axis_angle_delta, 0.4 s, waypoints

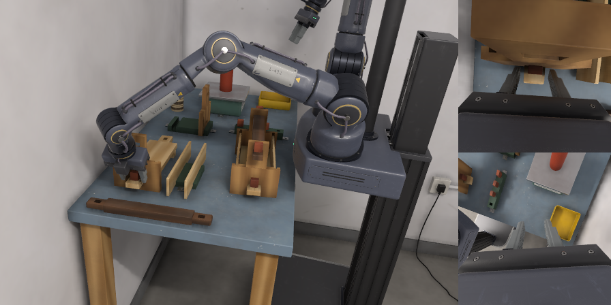R 267 -466 334, 38 22 -90, 50 -86 0, 36. L 596 336 54, 4 -45 -89, -100 -9 0, 51. Base. Camera 128 1218 647, 19 -87 -46, -97 -25 7

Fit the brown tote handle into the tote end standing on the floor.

right position: 0.0 0.0 0.0
left position: -0.3 2.2 3.8; rotation: 0.68 -0.63 -0.39 7.5; gripper: 5.4
base: 0.0 0.0 0.0
